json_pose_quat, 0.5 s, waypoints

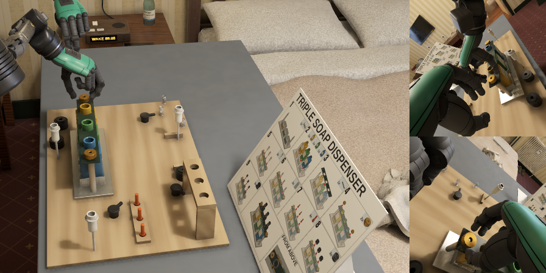R 493 142 141, 1 0 -100, 100 -5 0, 31, tips 15 24 125, 24 70 125, 6 70 125, -10 41 65, -22 40 58. L 476 279 203, 13 -28 -95, -15 94 -30, 28, tips 15 -25 124, 24 -68 125, 7 -68 125, -10 -40 66, -21 -39 60. Base. Camera 483 -1174 902, 20 80 -56, 98 -22 4
{"right": {"position": [0.493, 0.142, 0.141], "rotation": [0.001, 0.724, 0.690, 0.003], "gripper": 0.031, "thumb": [0.015, 0.024, 0.125], "index": [0.024, 0.070, 0.125], "middle": [0.006, 0.070, 0.125], "ring": [-0.010, 0.041, 0.065], "little": [-0.022, 0.040, 0.058]}, "left": {"position": [0.476, 0.279, 0.203], "rotation": [0.051, -0.083, 0.984, -0.146], "gripper": 0.028, "thumb": [0.015, -0.025, 0.124], "index": [0.024, -0.068, 0.125], "middle": [0.007, -0.068, 0.125], "ring": [-0.010, -0.040, 0.066], "little": [-0.021, -0.039, 0.060]}, "base": [0.000, 0.000, 0.000]}

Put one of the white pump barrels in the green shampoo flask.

{"right": {"position": [0.439, 0.078, 0.150], "rotation": [0.018, 0.754, 0.656, 0.016], "index": [0.023, 0.070, 0.125], "ring": [-0.010, 0.040, 0.065], "little": [-0.021, 0.039, 0.060]}, "left": {"position": [0.476, 0.278, 0.204], "rotation": [0.049, -0.082, 0.985, -0.143], "gripper": 0.027, "ring": [-0.010, -0.041, 0.065]}}
